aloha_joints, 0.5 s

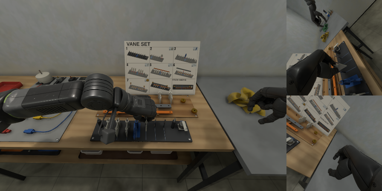R joints 149 93 -111 128 -97 84 -144, 400 -383 972, 0 -1 -100, 100 -1 0, 21, tips 15 21 124, 15 72 125, 6 43 74, -10 40 66, -21 39 59. L joints 99 37 -80 123 79 -55 1, 420 -13 912, 27 -8 -96, -10 99 -11, 0, tips 15 -40 124, 17 -53 125, 6 -45 63, -10 -42 56, -22 -42 51. Torso joints 177. Base. Head 0 32. Camera 169 -2 1264, 74 0 -67, 0 -100 0
[1.733, 0.651, -1.399, 2.151, 1.371, -0.967, 0.025, 0.00, 0.015, -0.040, 0.124, 0.017, -0.053, 0.125, 0.006, -0.045, 0.063, -0.010, -0.042, 0.056, -0.022, -0.042, 0.051, 2.603, 1.619, -1.942, 2.228, -1.686, 1.459, -2.518, 0.22, 0.015, 0.021, 0.124, 0.015, 0.072, 0.125, 0.006, 0.043, 0.074, -0.010, 0.040, 0.066, -0.021, 0.039, 0.059, 0.177, 0.000, 0.000, 0.000, 0.000, 0.559]

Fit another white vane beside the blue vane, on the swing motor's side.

[1.641, 0.656, -1.449, 2.158, 1.262, -0.920, 0.029, 0.00, 0.017, -0.049, 0.121, 0.018, -0.043, 0.122, 0.007, -0.045, 0.063, -0.010, -0.043, 0.056, -0.022, -0.041, 0.051, 2.603, 1.620, -1.941, 2.228, -1.686, 1.459, -2.518, 0.22, 0.015, 0.021, 0.124, 0.015, 0.072, 0.125, 0.006, 0.043, 0.074, -0.010, 0.040, 0.066, -0.021, 0.039, 0.059, 0.177, 0.000, 0.000, 0.000, -0.001, 0.559]
